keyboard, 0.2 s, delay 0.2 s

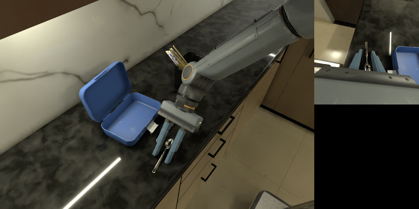R 21 654 405, -38 76 -52, -81 0 59, 36. Camera 1531, 0 72 69, 100 -1 0

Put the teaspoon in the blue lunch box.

> x36
